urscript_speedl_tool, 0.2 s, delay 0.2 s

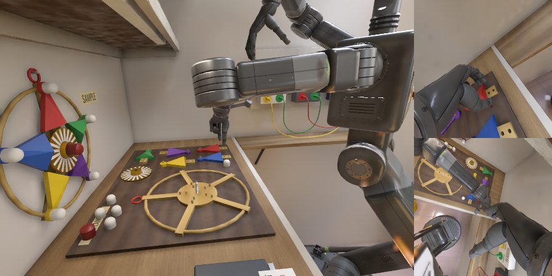R 214 -60 742, 40 91 -7, -89 41 23, 96, tips 15 -12 123, 21 106 124, 4 106 125, -13 107 122, -28 104 102. L 59 291 848, 0 100 0, 10 0 -100, 42, tips 15 -18 125, 23 -76 126, 6 -75 125, -10 -40 66, -21 -39 60. Base. Camera 1211, -1 31 95, 100 4 0

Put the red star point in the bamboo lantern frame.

speedl(in_tool([0.000, 0.000, 0.000, 0.00, 0.00, 0.00]), a=5) # right
rq_move(0) # right
set_thumb([0.000, 0.000, 0.000]) # right
set_index([0.000, 0.000, 0.000]) # right
set_middle([0.000, 0.000, 0.000]) # right
set_ring([0.000, 0.000, 0.000]) # right
set_little([0.000, 0.000, 0.000]) # right
speedl(in_tool([0.001, 0.001, 0.018, 0.00, 0.00, 0.00]), a=5) # left
rq_move(144) # left
set_thumb([0.000, 0.000, 0.000]) # left
set_index([0.000, 0.000, 0.000]) # left
set_middle([0.000, 0.000, 0.000]) # left
set_ring([0.000, 0.000, 0.000]) # left
set_little([0.000, 0.000, 0.000]) # left
set_base([0.000, 0.000, 0.00])
